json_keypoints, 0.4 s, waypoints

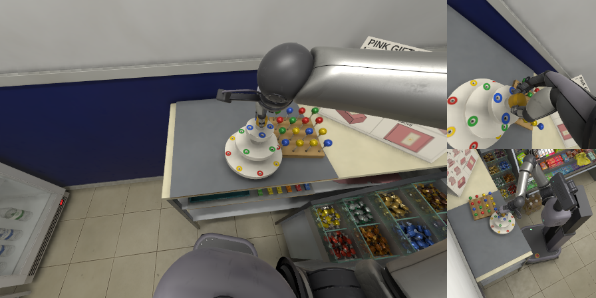R 423 -36 215, -2 0 -100, 99 -12 -2, 18, tips 6 24 103, 20 51 105, 7 58 106, -8 36 47. Base. Head 9 56. Camera 121 12 511, 55 9 -83, 16 -99 0
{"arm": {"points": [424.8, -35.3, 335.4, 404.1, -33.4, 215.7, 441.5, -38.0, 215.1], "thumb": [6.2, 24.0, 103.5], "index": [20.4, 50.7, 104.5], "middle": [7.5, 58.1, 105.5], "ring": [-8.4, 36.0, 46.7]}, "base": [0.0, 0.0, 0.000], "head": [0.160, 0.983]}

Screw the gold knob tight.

{"arm": {"points": [424.3, -36.9, 335.9, 410.2, -36.2, 216.1, 434.1, -37.6, 215.7], "thumb": [21.3, 56.0, 88.5], "index": [17.2, 35.3, 98.0], "middle": [4.7, 36.2, 95.6], "ring": [-8.4, 36.1, 46.6]}, "base": [0.1, -0.3, 0.000], "head": [0.155, 0.975]}
